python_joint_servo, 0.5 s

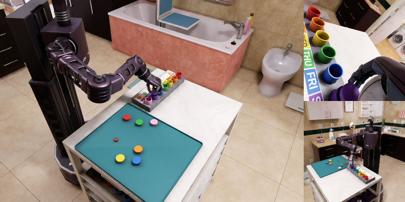R joints 87 46 -96 120 -133 74 -101, 500 -104 83, 1 0 -100, 100 5 1, 31, tips 12 16 104, 20 58 105, 5 59 105, -8 36 48, -18 35 43. Torso joints 617. Base. Camera 559 -996 823, -6 74 -67, 100 9 1
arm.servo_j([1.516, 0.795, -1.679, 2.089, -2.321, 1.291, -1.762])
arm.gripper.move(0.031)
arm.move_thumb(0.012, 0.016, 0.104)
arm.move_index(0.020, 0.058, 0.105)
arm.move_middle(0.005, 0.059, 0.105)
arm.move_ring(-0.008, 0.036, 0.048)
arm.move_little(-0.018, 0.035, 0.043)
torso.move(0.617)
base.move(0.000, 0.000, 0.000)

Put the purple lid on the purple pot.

arm.servo_j([1.566, 0.775, -1.773, 2.084, -2.340, 1.254, -1.707])
arm.gripper.move(0.016)
arm.move_thumb(0.013, 0.029, 0.102)
arm.move_index(0.019, 0.052, 0.103)
arm.move_middle(0.005, 0.053, 0.103)
arm.move_ring(-0.008, 0.035, 0.048)
torso.move(0.616)
